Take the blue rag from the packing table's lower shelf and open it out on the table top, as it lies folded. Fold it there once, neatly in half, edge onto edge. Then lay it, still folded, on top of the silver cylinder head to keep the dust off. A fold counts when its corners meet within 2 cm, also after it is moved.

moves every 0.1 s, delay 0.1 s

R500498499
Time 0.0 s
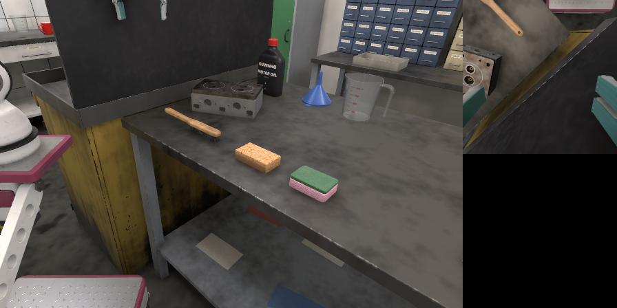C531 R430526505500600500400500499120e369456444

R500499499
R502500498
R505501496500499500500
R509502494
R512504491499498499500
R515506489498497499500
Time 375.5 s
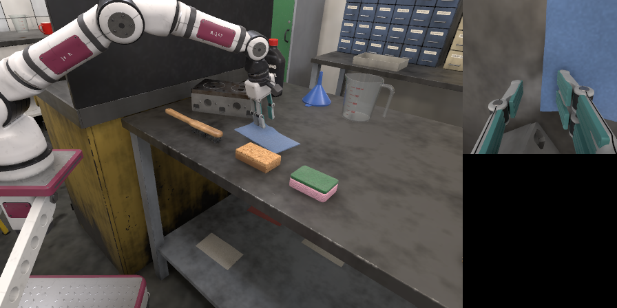C531 R530597475521596517424527442042e435518437

R505500503
R504499502
R502499501
R501499501
hold
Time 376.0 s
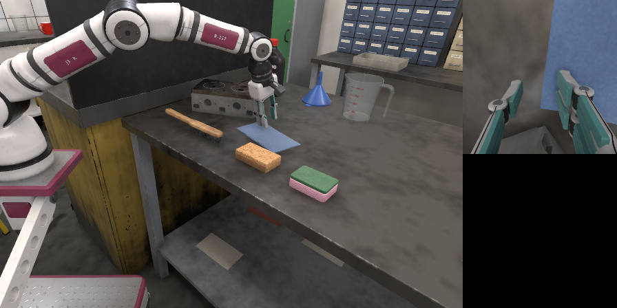C531 R532598477521596517424527442042e437522439

hold
R499499499
hold
R499497499500500499508
R499488499
R499478498500500500518
R497468490498499502500
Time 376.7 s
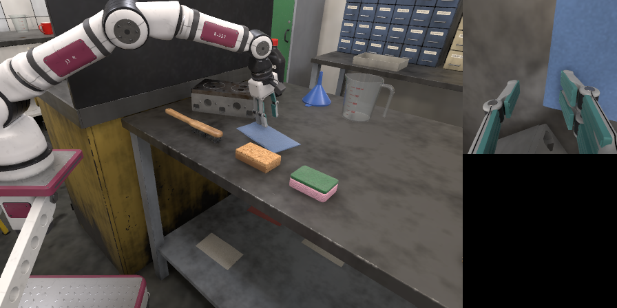C531 R532595477522596517424527442053e437521439

R494465480496498505521
R491470469494497507500
R489479462493495509526
R490483462492495509500
R491485466493496509514
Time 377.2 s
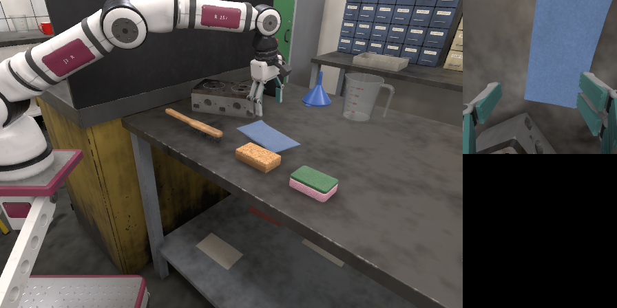C531 R529581463510599508425513435097e437520438

R492488474494497507500
R493492480496498504500
R496495490498499502500
R498497496
hold
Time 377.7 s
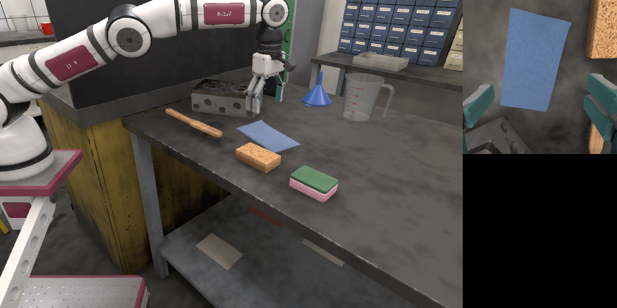C531 R526576452501600501427501432105e440525437

hold
R497507498500503499460
R494517497500507499460
R491525496501510499460
R491531496502511499460
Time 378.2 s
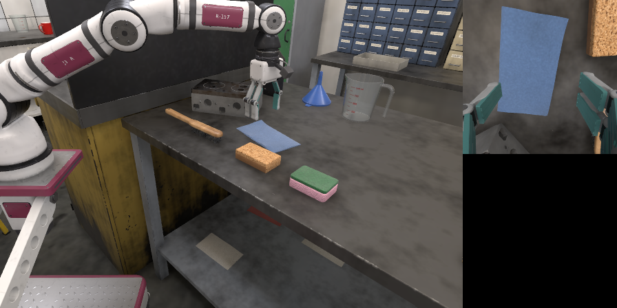C531 R525582452502600501422502437079e438522435

R493533496501509499483
R495532498500505499500
R497523499500502499500
R499512499
hold
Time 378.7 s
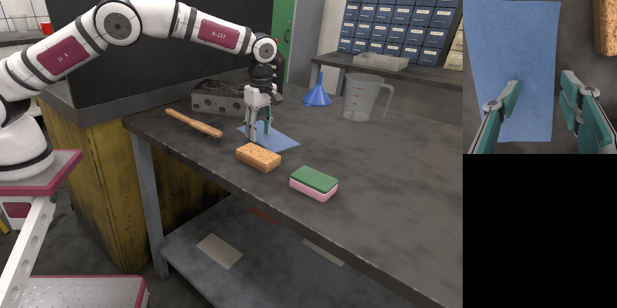C531 R522598451503600501416504446050e436518432

hold
hold
R499498499
R499499500
R500501501501500500500
R501503502
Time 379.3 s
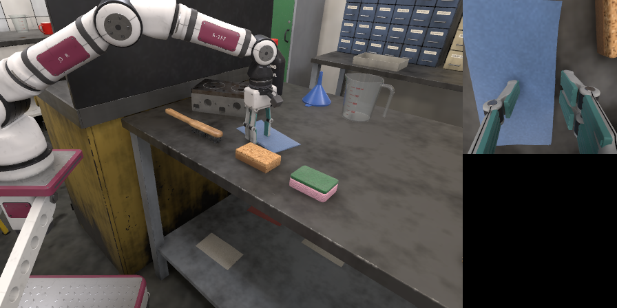C531 R522599451504600502416504446050e436519432

R501504501
R500505500
hold
R500503500
hold
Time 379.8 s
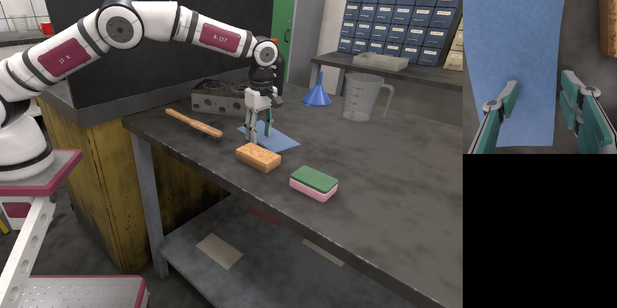C531 R523600451503600502416503446051e437520433

R500502500
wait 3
R500502500500500500500
R499502500500500501494
R498502499
R497503498501500500493
R495503497
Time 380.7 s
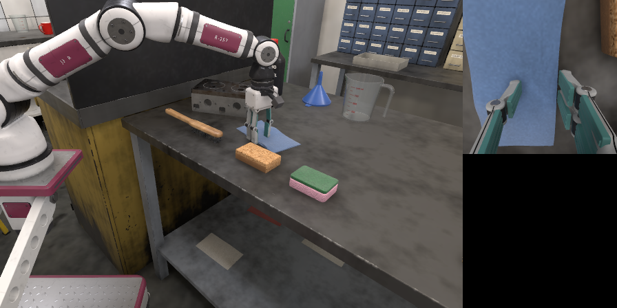C531 R523600451502600502416503446045e437521433

R495503497500500500490
R495503497
R496503498500500501495
R496503498
R496503498
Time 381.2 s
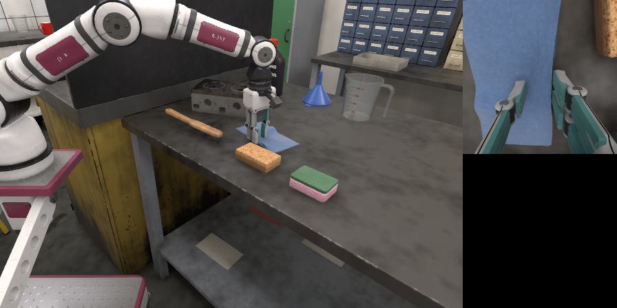C531 R522600451503600502416504446031e436518432

hold
hold
R497502498499499501496
R497502498499499501509
R498503499
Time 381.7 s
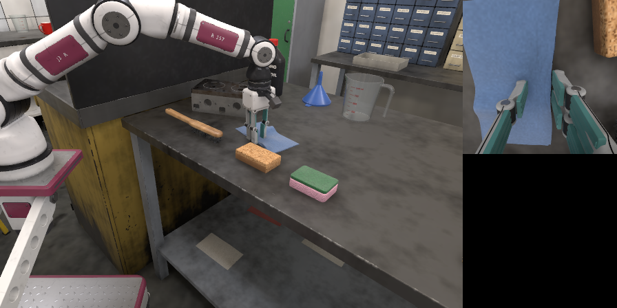C531 R521600450503600502416504446029e436518431

hold
hold
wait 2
R498503499501500500500
R498503499501500499500
R498503499501500498500
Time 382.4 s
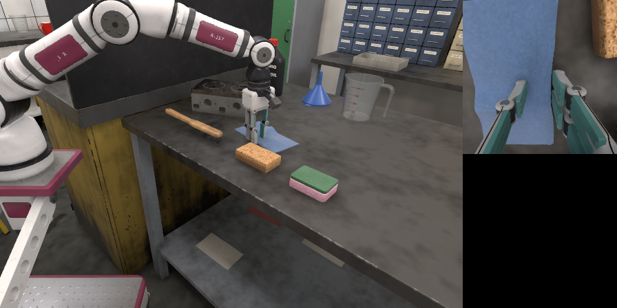C531 R521600450504600503416505446030e436517431

hold
hold
hold
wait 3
R498500499501500500503
R497496499501500500513
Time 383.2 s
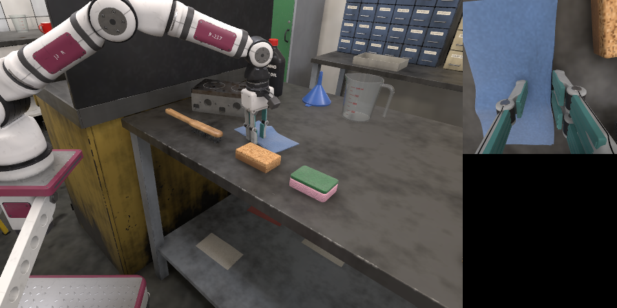C531 R521600450505600503416506446030e435516430

R497486498
R500475499500500500540
R507464502499501502540
R514460506498501503540
R514468506498500503528
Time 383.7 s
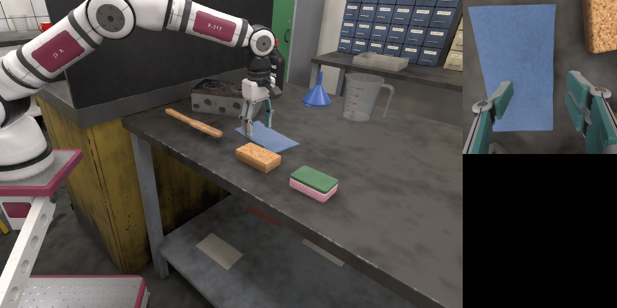C531 R522590450504600503416505446077e434515431

R511479505498500503500
R505490503
hold
hold
hold
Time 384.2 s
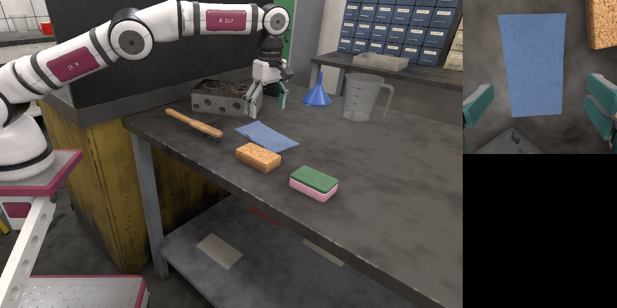C531 R527581453500600501416501446105e440527437

R489498501500498500460
R477497503500497500460
R465495505500496500460
R458497506500495500465
R452497507500494500500
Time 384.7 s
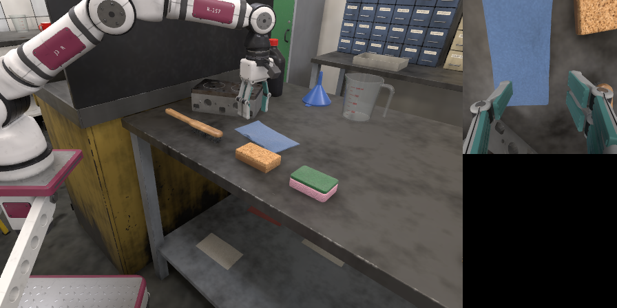C531 R516581455500600500418500442059e433513435

R448497507500493501500
R446497508500493501500
R446497507500493501500
R448502507500493501500
R450509507500493501500
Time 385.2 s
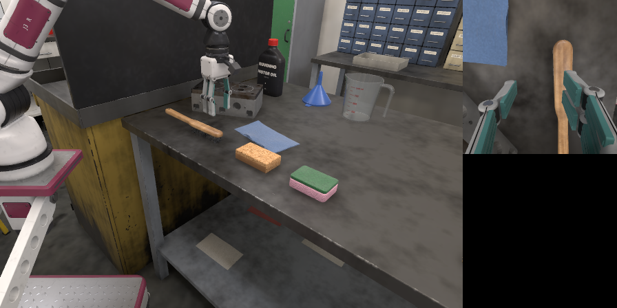C531 R488580459500600500426501432056e412490432

R463518506500495501496
R480527503
R493529500
R498523499
R500512499500500500500
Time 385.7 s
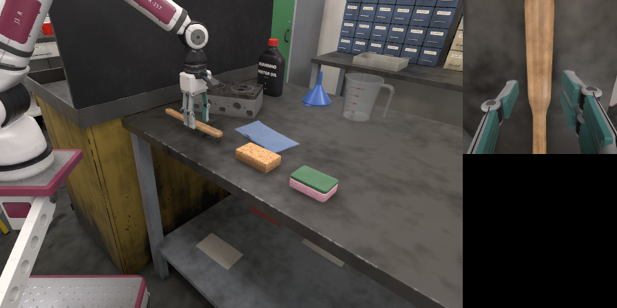C531 R475593461500600500430500428053e405485432

hold
hold
R499498499
hold
R500499499500500500487
hold
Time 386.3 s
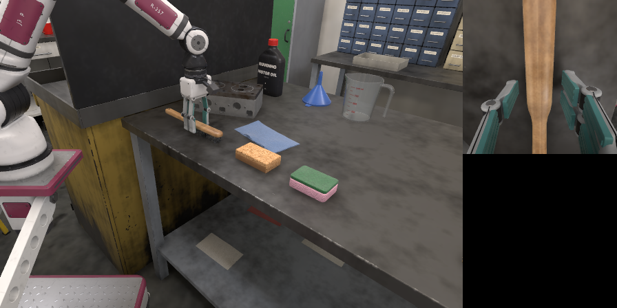C531 R475595461500600500430500428052e407486433

R500499499500499499483
hold
R499498500500500500500
hold
R499498499500500500492
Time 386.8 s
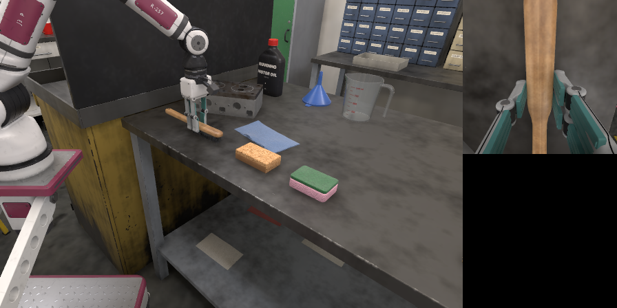C531 R475596461500600500431500428030e407486433

hold
hold
R499498499500500500490
hold
hold
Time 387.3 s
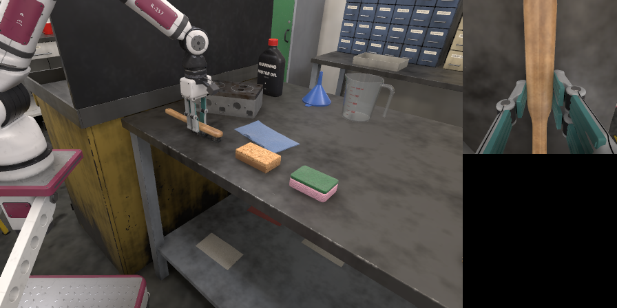C531 R475596461500600500431500428029e407486433

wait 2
R500492500
R498487500501497500500
R492485503501491500500
R486486506500486500500
R483490508500484500500
R481494509500483500500
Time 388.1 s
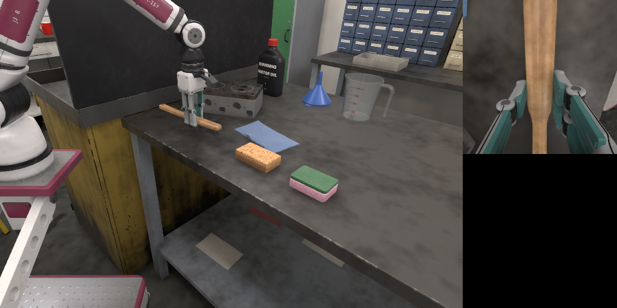C531 R472591462500600500440500420029e403483432

R481496508500483500500
R481497508500483500500
R481497508500483500500
R481497508500483500500
R481498508500483500500e492496496
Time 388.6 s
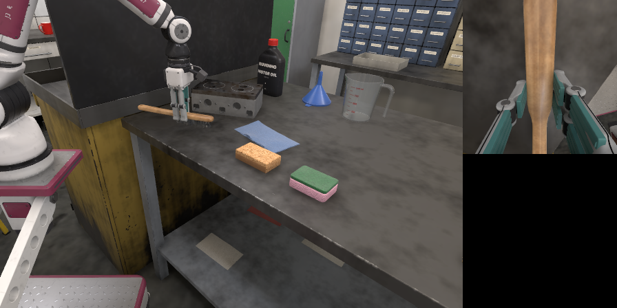C531 R462589467500600500469500405029e397480432

R481500508501483500500
R481501508501483500500
R481500509500483500500
R481501509500483500500
R482502508500484500500
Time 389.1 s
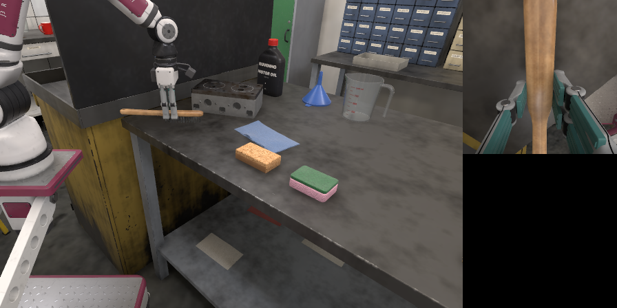C531 R451590472500600500502500400029e393478431

R484503506500486500500
R487505505500488500500
R493506502500492500500
R497507500500496501500
R499505500501498500500
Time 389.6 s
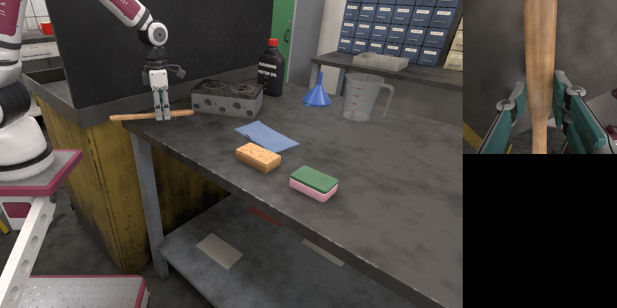C531 R444594475500600500526500403029e392477431

hold
R500499499
hold
R500498499
hold
